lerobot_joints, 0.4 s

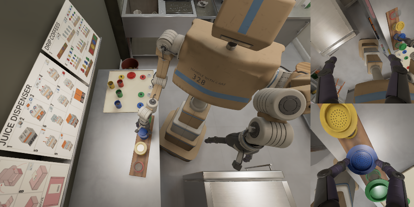R joints 2 4 -12 100 19 -92 93, 365 -268 124, 17 -3 -98, -16 -99 0, 64, tips 0 -40 146, 0 41 147. L joints 143 6 -121 85 -73 55 -108, 384 143 559, 0 0 -100, 0 -100 0, 126, tips 0 75 146, 0 -74 147. Torso joints 707. Base. Camera 601 -48 1134, -41 -22 -89, -47 88 0
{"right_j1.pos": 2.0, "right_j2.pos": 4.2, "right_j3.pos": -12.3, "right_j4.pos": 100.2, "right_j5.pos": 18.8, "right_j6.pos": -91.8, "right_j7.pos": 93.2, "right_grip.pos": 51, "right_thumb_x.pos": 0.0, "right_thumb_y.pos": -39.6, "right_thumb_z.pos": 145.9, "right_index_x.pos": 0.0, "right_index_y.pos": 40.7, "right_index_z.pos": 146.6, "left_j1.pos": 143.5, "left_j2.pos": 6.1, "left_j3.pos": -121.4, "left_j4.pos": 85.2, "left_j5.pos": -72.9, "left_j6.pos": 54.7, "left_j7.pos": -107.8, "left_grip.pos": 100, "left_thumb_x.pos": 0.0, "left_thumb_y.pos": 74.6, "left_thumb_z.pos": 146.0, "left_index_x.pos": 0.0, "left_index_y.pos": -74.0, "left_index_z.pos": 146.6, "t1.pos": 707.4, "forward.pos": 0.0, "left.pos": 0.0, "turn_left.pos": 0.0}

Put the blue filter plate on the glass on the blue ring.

{"right_j1.pos": 2.0, "right_j2.pos": 4.5, "right_j3.pos": -12.6, "right_j4.pos": 100.8, "right_j5.pos": 18.9, "right_j6.pos": -92.3, "right_j7.pos": 93.5, "right_grip.pos": 39, "right_thumb_x.pos": 0.0, "right_thumb_y.pos": -36.6, "right_thumb_z.pos": 145.9, "right_index_x.pos": 0.0, "right_index_y.pos": 34.7, "right_index_z.pos": 146.6, "left_j1.pos": 143.5, "left_j2.pos": 6.1, "left_j3.pos": -121.4, "left_j4.pos": 85.2, "left_j5.pos": -72.9, "left_j6.pos": 54.7, "left_j7.pos": -107.8, "left_grip.pos": 100, "left_thumb_x.pos": 0.0, "left_thumb_y.pos": 74.6, "left_thumb_z.pos": 146.0, "left_index_x.pos": 0.0, "left_index_y.pos": -74.0, "left_index_z.pos": 146.6, "t1.pos": 707.4, "forward.pos": 0.2, "left.pos": 0.1, "turn_left.pos": 0.0}
